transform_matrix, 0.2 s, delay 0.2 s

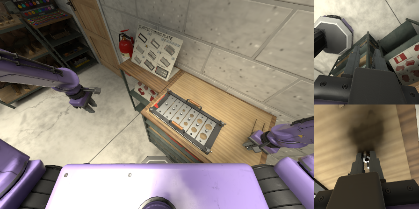R 229 -496 23, 0 0 -100, -81 -58 0, 15. L 409 353 130, -1 0 -100, 100 -4 -1, 28. Base. Head 0 58. Camera 119 0 628, 53 0 -85, 0 -100 0
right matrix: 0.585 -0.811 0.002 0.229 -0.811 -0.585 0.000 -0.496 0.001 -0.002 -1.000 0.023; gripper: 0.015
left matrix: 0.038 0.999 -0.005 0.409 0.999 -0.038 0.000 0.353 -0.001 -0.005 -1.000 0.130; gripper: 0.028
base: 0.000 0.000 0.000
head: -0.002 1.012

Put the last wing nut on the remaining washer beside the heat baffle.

right matrix: 0.699 -0.715 0.003 0.256 -0.715 -0.699 0.000 -0.464 0.003 -0.002 -1.000 0.046; gripper: 0.008
left matrix: 0.038 0.999 -0.005 0.409 0.999 -0.038 -0.001 0.354 -0.001 -0.005 -1.000 0.130
